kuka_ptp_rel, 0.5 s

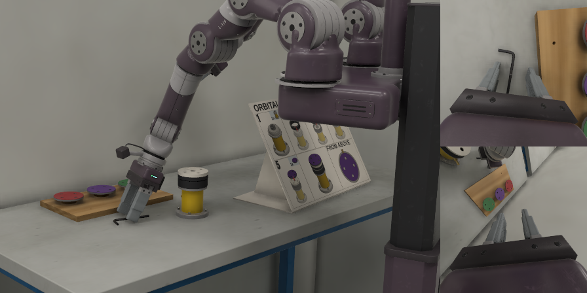R joints 14 2 81 55 76 48 -37, 531 -139 1175, 47 63 -62, 34 52 79, 35. L joints -19 70 48 34 129 -32 119, 530 120 877, 25 35 -90, 81 -58 0, 55. Torso joints 925. Base. Camera -428 1549 1423, 44 -87 -22, -89 -45 3

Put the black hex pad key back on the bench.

R: PTP_REL {A1 0.08, A2 0.13, A3 -0.03, A4 -0.08, A5 -0.03, A6 0.07, A7 -0.02}
L: PTP_REL {A1 -0.06, A2 -4.24, A3 1.77, A4 2.40, A5 0.03, A6 -0.06, A7 0.01}
L: GRIP(55.9)
